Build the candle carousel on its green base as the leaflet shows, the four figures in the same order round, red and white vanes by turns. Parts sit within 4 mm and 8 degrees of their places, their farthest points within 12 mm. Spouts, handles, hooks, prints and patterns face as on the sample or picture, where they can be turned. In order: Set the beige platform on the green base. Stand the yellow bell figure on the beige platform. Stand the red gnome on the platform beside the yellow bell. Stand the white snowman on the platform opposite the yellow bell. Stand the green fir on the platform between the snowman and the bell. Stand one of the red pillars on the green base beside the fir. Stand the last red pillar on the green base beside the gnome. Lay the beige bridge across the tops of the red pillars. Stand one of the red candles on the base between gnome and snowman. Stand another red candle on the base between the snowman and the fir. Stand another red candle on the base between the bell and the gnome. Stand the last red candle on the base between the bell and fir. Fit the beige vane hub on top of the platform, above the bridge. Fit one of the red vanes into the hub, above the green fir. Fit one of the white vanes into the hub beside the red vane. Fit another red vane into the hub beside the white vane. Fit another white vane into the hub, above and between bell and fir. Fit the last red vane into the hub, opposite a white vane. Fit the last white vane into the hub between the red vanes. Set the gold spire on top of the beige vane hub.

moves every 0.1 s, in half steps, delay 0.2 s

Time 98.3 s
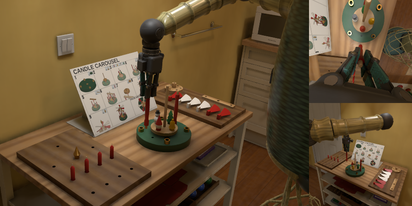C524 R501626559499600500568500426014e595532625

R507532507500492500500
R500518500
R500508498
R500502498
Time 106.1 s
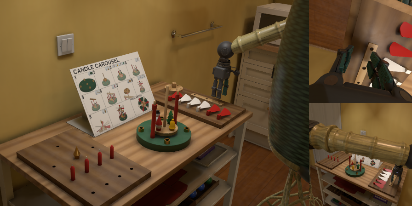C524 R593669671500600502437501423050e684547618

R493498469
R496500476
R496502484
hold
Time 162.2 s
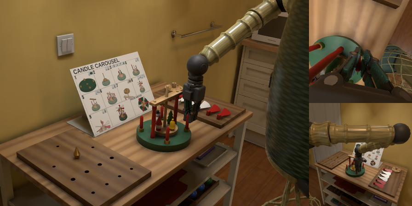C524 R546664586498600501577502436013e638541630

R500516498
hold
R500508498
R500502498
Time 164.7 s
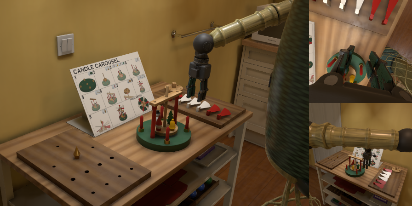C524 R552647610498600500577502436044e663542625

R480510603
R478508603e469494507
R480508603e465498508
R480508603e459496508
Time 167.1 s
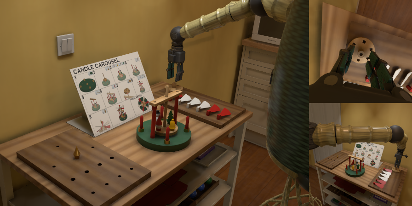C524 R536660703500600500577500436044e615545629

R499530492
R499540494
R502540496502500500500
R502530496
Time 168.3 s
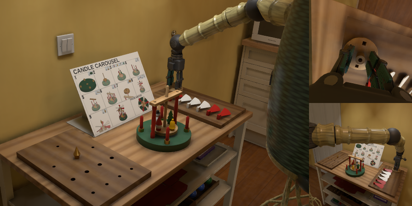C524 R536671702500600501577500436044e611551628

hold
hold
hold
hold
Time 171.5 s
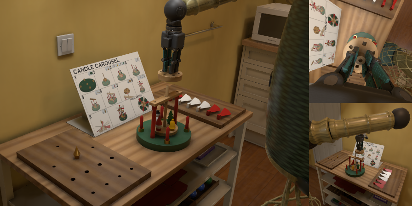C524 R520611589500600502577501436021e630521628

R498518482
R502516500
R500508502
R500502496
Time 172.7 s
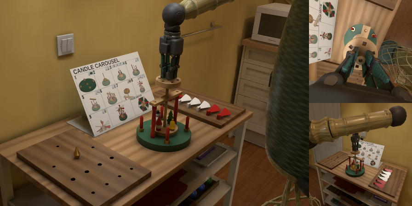C524 R519614580500600501577501437021e623519627

R500510500
R500512500
R500512498
R500516498
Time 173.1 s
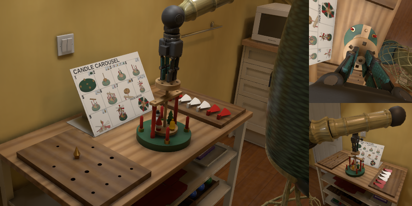C524 R518616581500600501576501435021e622520627

R500518498
R500520500
R502520500
R502520500
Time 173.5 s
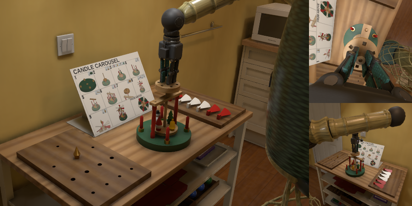C524 R518619580500600501576501435021e621520627

R502520498
R502518500
hold
R500510502
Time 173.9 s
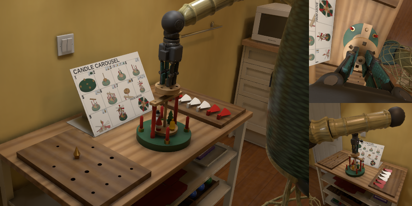C524 R518621580499600502576502435021e620521627

R500502500
R502500500
hold
hold
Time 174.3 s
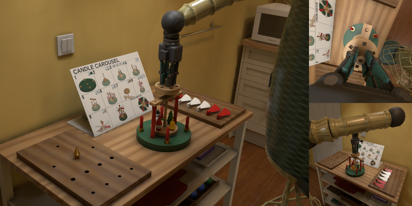C524 R518621581500600501576501435021e620521627

hold
R500500498500500500517
hold
hold
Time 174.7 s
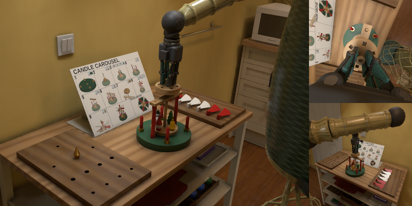C524 R519621580500600501576501435021e621521628

hold
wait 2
R500486500
R502470502
R518456514504500496500e528496501
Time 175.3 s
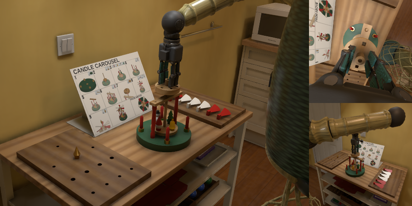C524 R519621580500600501576501435038e621521628

R536458533509500493500
R555490549511500491500
R564524560511500489500
R569548563511500489500
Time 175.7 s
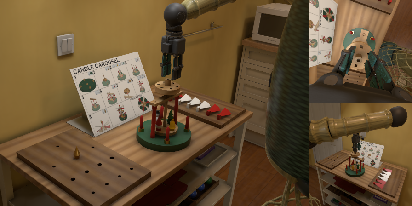C524 R523613584502600504576501435038e627520628

R567554562513500489500
R566554560515500488500
R568556559515500488500
R568558559513500489500
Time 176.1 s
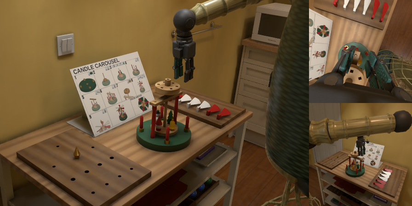C524 R537621598510599512576500436038e638525628

R569558561513500489500e544536497
R566558560513500489500
R564558558513500489500
R564558558515498488500
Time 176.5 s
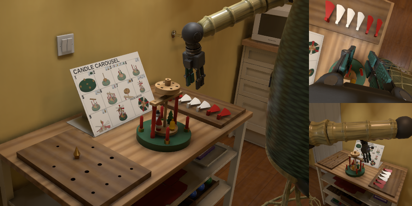C524 R552634611518596522577500436038e648532628

R562562556515498490500
R560568552513500491500
R555570549513500489500
R542568536511500491500
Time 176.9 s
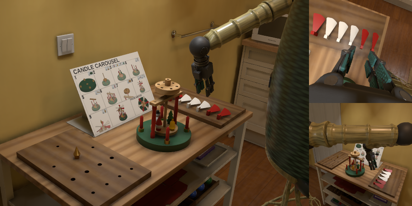C524 R566647624525592531577500436038e656538627

R527560523509500493500
R513542511
R504526502504500498500
R500512498
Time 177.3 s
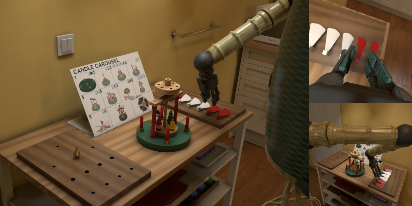C524 R575662632532587537577500436038e652539628

hold
hold
hold
R498508498500498500490
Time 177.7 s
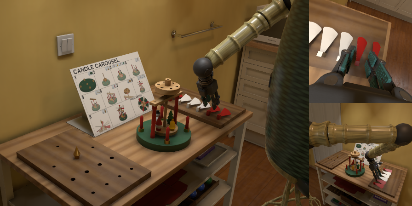C524 R576665633533586539577500436038e648539628

R496518498e492508503
R496524498500500502500e484510502
R502528500
R502522500
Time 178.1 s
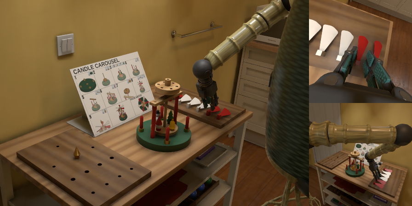C524 R575668633532586539577500436028e647540629

R502514498
R500506498
hold
hold
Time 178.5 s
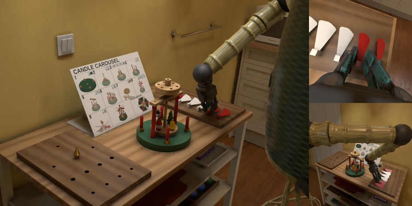C524 R576673633532586539577501436028e644541629

R500498498500500500472
hold
hold
hold
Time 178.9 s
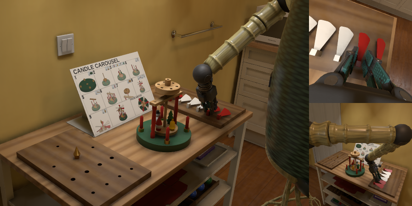C524 R576673633532587539577501436015e643541629

hold
hold
R500486500
R498470498
R498448498
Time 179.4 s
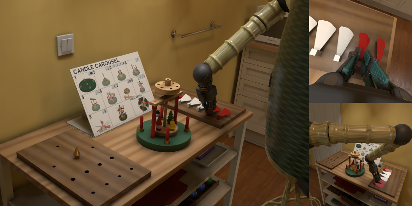C524 R576672633532586539577501436013e643541629

R495428494
R484414484
R471408473502500498500
R458412462
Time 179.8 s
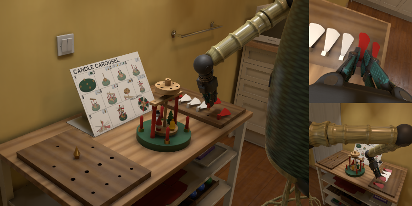C524 R575660632531587539577501436013e651539628

R447418455502500498500e464478504
R443424450
R440430448502500498500
R436434446
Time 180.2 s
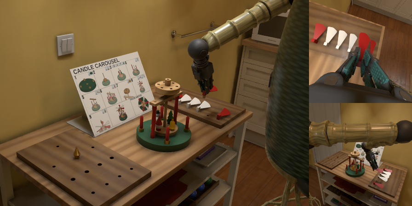C524 R565641624532586540577501437013e650535628

R434438442
R436440440
R436442440502500500500
R434442442e417460490
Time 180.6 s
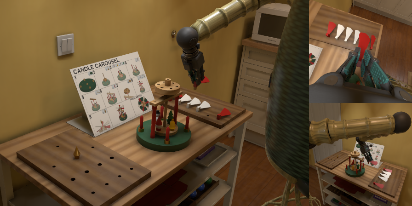C524 R551627612532586541577501437013e635526628

R432442443e420466488
R434446442500500498500
R438452442
R445464449
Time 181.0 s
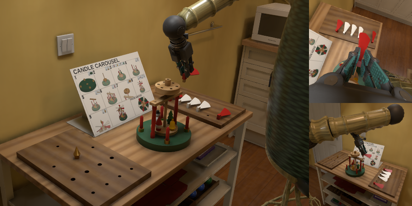C524 R537614599532585542577502437013e617517627

R456482462
R476500478
R493514493
R500514500
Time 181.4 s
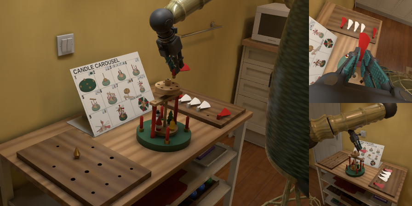C524 R526608589533585542577501437013e602511622

R500508500
R500502498502500500500
hold
R500500498
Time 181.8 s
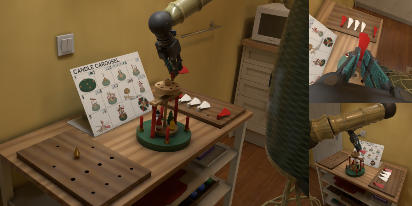C524 R525611589533585542577501437013e599511622

hold
hold
hold
hold
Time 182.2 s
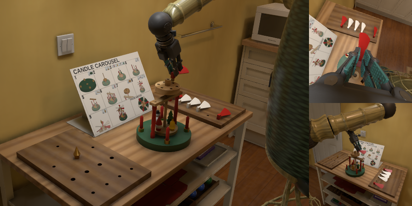C524 R525611589533584542577501437013e599511622

R502502500496500498500
R504506502494502499500
R504508504
R502508502
R500508498
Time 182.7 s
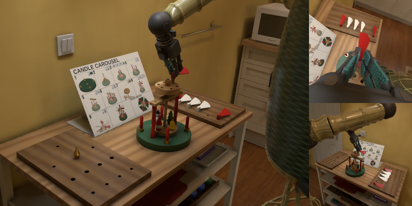C524 R526612589534585540577499436013e600512622

R500508498
R500506498
R500506498
hold
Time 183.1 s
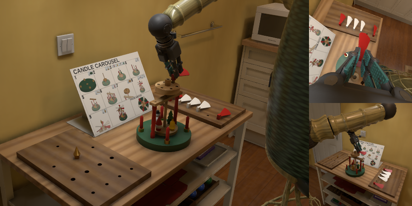C524 R526614590534585540577499436013e599513622

hold
hold
R502512500496500502500
R502522502493500507500
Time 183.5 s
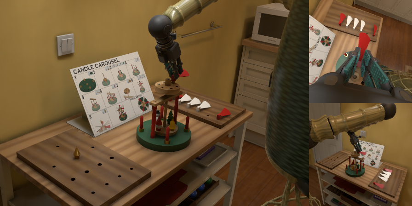C524 R526614590534585540577499436013e599513622

R502524502493500507500e521522510
R500524500
R498518500
R500514498
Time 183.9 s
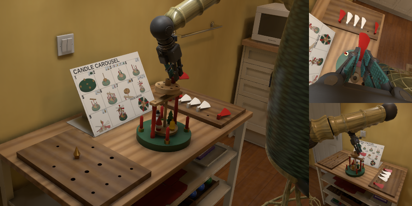C524 R526617590531588536577499436013e602515624

R502504498506500495500
R504494498507500493500
R502492498505500493500
R502494500
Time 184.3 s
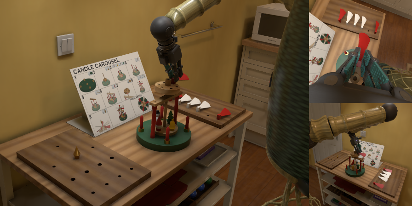C524 R526617590531587537577500436013e601516624

hold
hold
hold
R500498498
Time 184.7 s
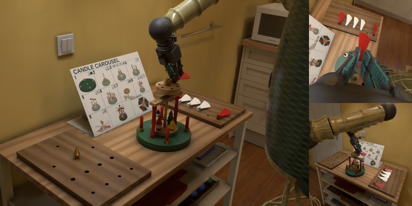C524 R527617590534585539577499436013e599515623

R500498498500500500510
R500498498500500500507
hold
hold
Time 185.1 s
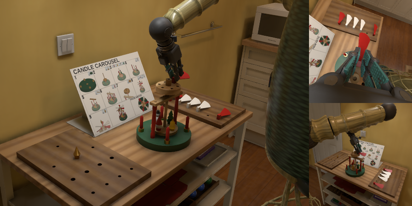C524 R527617590534585539577499436018e599514623

hold
hold
R500484498
R504468504
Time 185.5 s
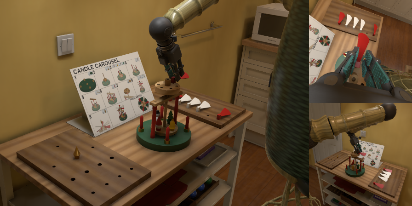C524 R527617590534586539577499436020e599514623

R523464532
R547470562
R558480578e607520521
R561490586
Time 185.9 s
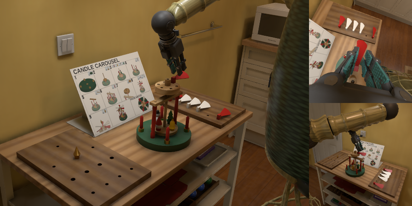C524 R530610594534586539577499436020e605513624

R561498588500500500500
R561502586
R563512584
R563526582
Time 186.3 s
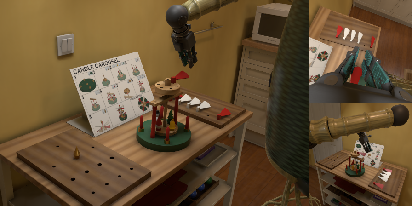C524 R544609614533586538577499436020e629518627

R556548577502500502500
R547568568
R538582552
R528592541e510532501
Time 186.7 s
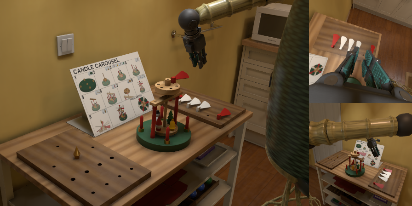C524 R557617631532586538577500436020e649527627

R521600530
R516604520
R509606513500498502500
R507604507
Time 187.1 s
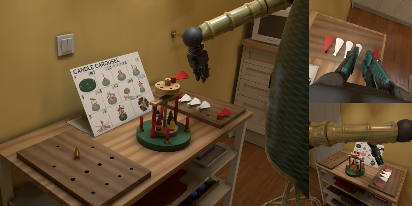C524 R563638640533586539577500436020e652534627

R502592504
R502576500
R500552498
R498530498
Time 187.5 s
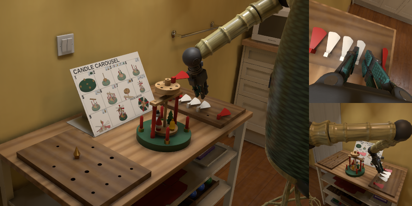C524 R564659642533586539577500436020e641536629

R498512498
R500502498
hold
hold
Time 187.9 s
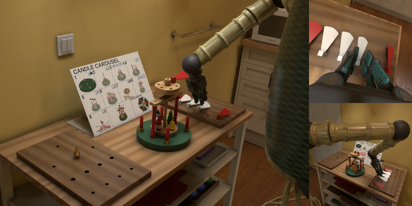C524 R564665642532586539577500436020e636537629

R500506498500500502508e502510500
R500516498
R502524500
R500526500
R500522498
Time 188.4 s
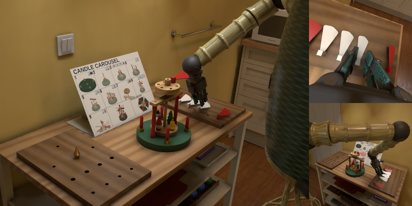C524 R564667642531587539577501436028e636538629

R500514498
hold
hold
hold
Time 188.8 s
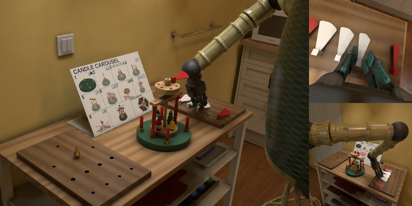C524 R564672642531587539577501436028e633539630

R500500498498500500472
hold
hold
hold
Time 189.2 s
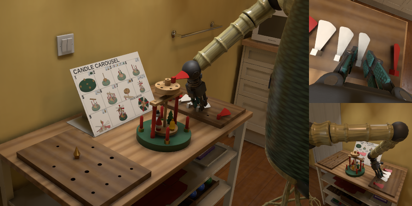C524 R564672642531587538577500436028e633539630

hold
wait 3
R500484498
R500466498
R500442498502494500500
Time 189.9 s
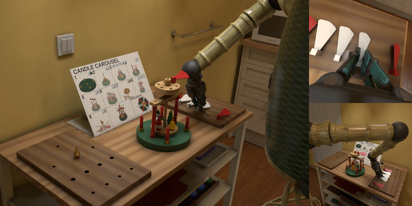C524 R564672642531587538577500436013e633539630

R498418498502486500500
R496402498500480498500
R492394497500474498500
R483390494502470498500e569504489
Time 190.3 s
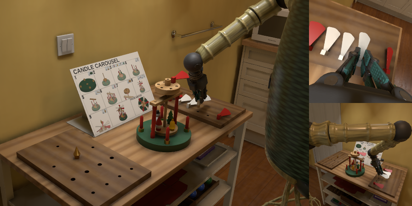C524 R564661642529587540580501440013e642537629

R477392488502470498500
R470396485502472498500
R458402478502472498500
R439416470502470498500
